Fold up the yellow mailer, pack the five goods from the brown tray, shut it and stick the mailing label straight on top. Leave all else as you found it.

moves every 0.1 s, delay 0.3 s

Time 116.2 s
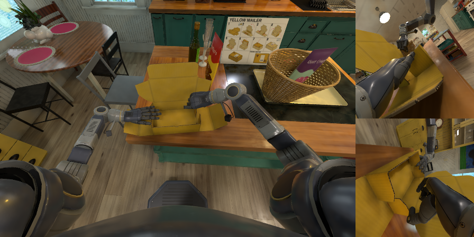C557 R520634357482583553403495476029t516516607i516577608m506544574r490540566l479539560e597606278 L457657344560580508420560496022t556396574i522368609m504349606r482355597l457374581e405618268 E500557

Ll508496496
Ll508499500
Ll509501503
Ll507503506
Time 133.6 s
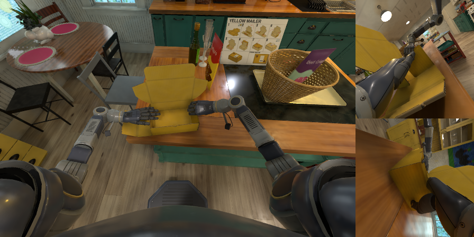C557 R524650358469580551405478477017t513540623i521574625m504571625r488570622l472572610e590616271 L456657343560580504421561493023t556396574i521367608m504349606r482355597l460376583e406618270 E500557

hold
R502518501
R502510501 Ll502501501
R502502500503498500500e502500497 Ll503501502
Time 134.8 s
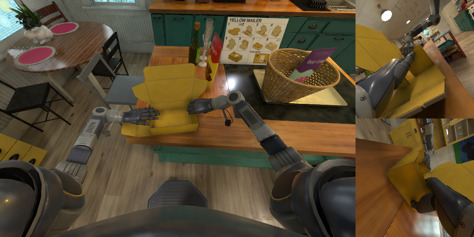C557 R524650358476588541403483481018t513541623i521574625m504572625r488570622l473572610e593611276 L456657343560580505421560493024t557396574i522366608m504349606r482355597l462376584e405618268 E500557

R501502500500500501500t502511496i500495499m500495498r500497499 Ll497501500
R501502500500499503500t503520491i500490498m500492498r500496499l500499500 Ll497502501
R502501500499497506500t505527486i500486497m500491497r500495499 Ll497502502
R502501500499496507500m500491497 Ll499505505
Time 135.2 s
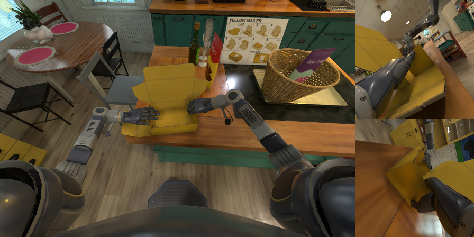C557 R524650358476588541403483481017t513541623i521574625m504572625r488570622l473572610e593611276 L455657343560580505421560493024t557396574i522367608m504349606r482355597l460375583e405618268 E500557

R501500500499496508500m500491497r500495499l500499500
R501500499499496508500t504522490i499490498m500492498 Ll502503504
R502500500499496508500t504526487i499489498 Ll503502504
R503500500499497507500r500497499 Ll504502504
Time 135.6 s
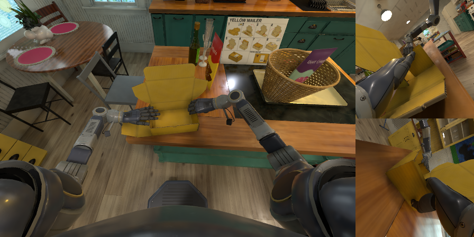C557 R524650357468586539406475477013t513543623i521572624m504570625r488569622l473571610e591612276 L456657342560580504421560493024t557396574i522366607m504349606r482355597l459376583e406618268 E500557

Rt504528486 Ll503503504
Ll501507508
R503501500500497504500 Ll498508509
hold
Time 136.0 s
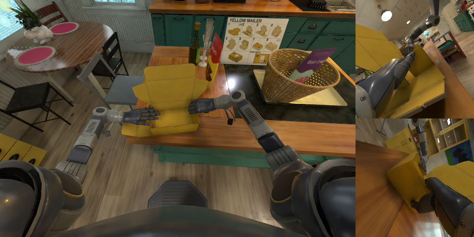C557 R524650357462585537408470475015t514540623i520571624m504569625r487568622l473570610e591613276 L456657343560580504421561493024t557396574i522366607m504349606r482355597l461374582e406618269 E500557

hold
Ll499501501
Ll498500499
R503501500501498504500t503525488i501491498m501494497 Ll498499498
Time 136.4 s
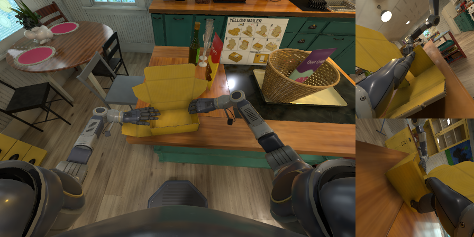C557 R524650358462585537408470475015t514540623i520571624m504569625r487568621l473570610e591613277 L456657343560580505421561493023t557397574i522367608m504349606r482355597l461376584e406618269 E500557

R502502499505499502500t502521491i501494499m501495498r501498500 L505512496i502504504l498501501
R502503498509500500500t501517493i501496500m500496498 L505510496l499503503
R502504497511501499500t500515494i500498500m500497499e501508484
R501505496511501498500t499513495i500498500r500499499 L505509496
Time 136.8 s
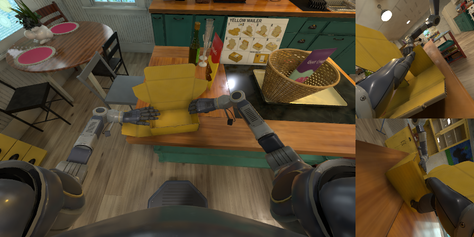C557 R524650358464584540407472476015t514541623i521571624m504569625r488568622l473570610e591613275 L456657343560580504421560492024t557396574i522365606m504349606r482355597l459374581e406618268 E500557

R501508497508500499500t498511496i500498500m500497499 Ll500501502
R501510498t498510496i500499500 L505508496
R502512498
R502515499t503510497i500498500
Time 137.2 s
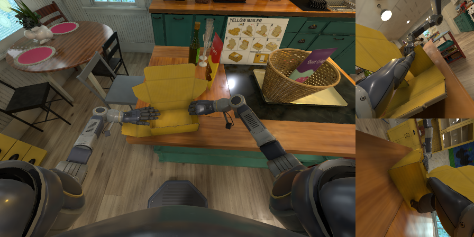C557 R524650357469580551405479476015t514541623i521572625m504570625r488569622l473570610e591615270 L456657342560580504420560492025t557397574i522364605m504349606r482355597l459377584e406618268 E500557

R501516499503498500500t503509497m500498499
R500517499503498499500
R500518499503498499500i500499500
R499519499504498498500
